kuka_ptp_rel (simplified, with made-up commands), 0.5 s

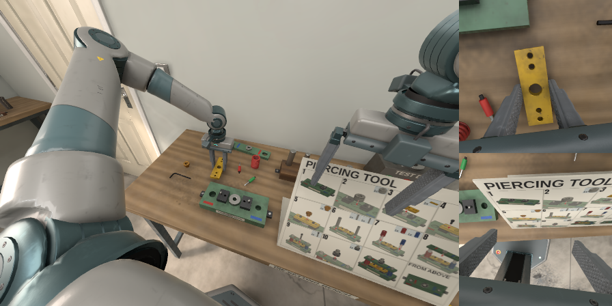R joints 110 28 -78 123 -63 98 -81, 421 -80 1142, 0 0 -100, 0 -100 0, 128. L joints -57 133 33 115 99 -53 69, 536 344 886, 0 1 -100, -26 97 1, 44. Torso joints 687. Base. Head 31 41. Camera 129 45 1419, 64 38 -67, 51 -86 0

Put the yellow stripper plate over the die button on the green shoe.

R: PTP_REL {A1 -0.02, A2 -0.03, A3 -0.02, A4 -0.14, A5 -0.02, A6 0.04, A7 -0.11}
L: PTP_REL {A1 5.69, A2 0.86, A3 5.61, A4 10.00, A5 2.14, A6 -4.87, A7 -24.80}
L: GRIP(33.5)
